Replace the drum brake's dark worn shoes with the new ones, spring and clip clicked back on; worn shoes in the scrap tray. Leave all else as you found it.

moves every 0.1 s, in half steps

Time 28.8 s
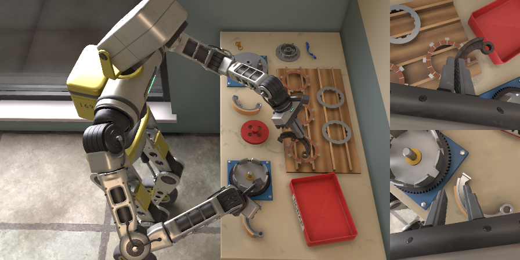C555 R535845415536585539574500433027e450809367 L582830467552578465444501417005e510813541

L534506398498518500500
L532510396498518500500
L532516396498518500500e530464422
L532522400500516500500e526456421
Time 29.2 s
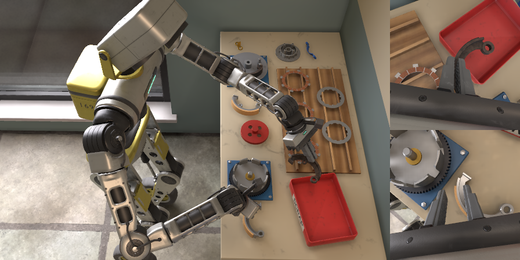C555 R535845415536585539574500433027e450809367 L589833444547578459433501426005e517807523

L530536412500514500500
L522558431498512500500
L514570456498508500500
L505566481
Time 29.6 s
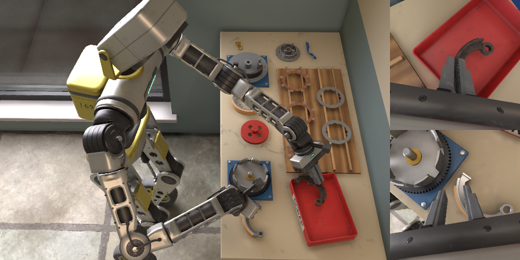C555 R535845415536585539574500433027e450809367 L594844431544578455427501431005e518800508

L501556496
L500544502
L500522502
hold
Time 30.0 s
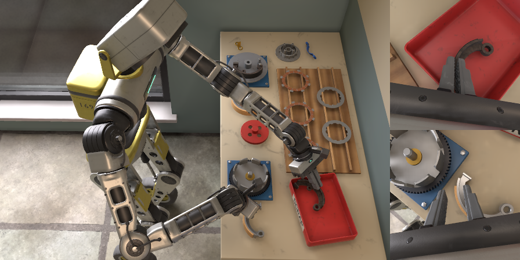C555 R535845415536585539574500433027e450809367 L594850431545577454428501431005e517801505

L497510504502500502522
hold
hold
L500500500
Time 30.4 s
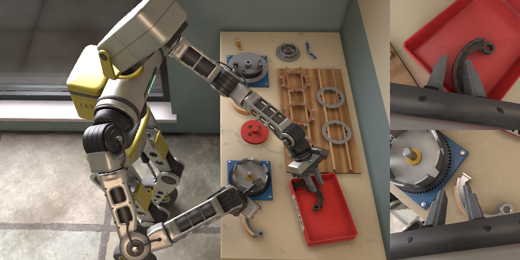C555 R535845415536585539574500433027e450809367 L594852431544577454428501431027e517801505

hold
hold
hold
R498506500497500504500 L500488500
R498514498495500505500 L500476500
